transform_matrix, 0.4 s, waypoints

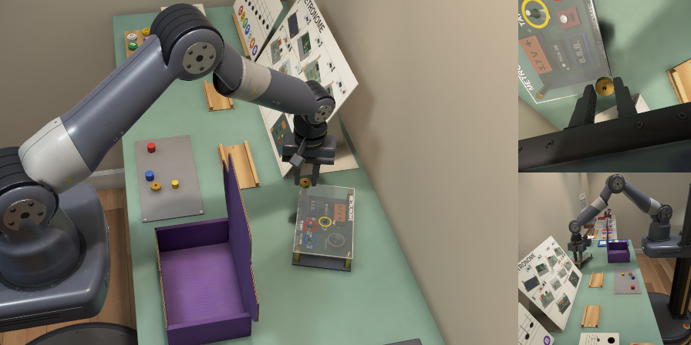R 612 168 70, 2 1 -100, -96 28 -1, 26. Base. Camera 290 -728 1054, 16 68 -71, 98 -21 3
matrix: -0.281 -0.959 0.018 0.612 -0.959 0.281 0.011 0.168 -0.016 -0.014 -1.000 0.070; gripper: 0.026
base: 0.000 0.000 0.000

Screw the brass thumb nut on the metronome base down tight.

matrix: -0.248 -0.969 0.026 0.612 -0.969 0.248 0.007 0.168 -0.014 -0.023 -1.000 0.070; gripper: 0.039
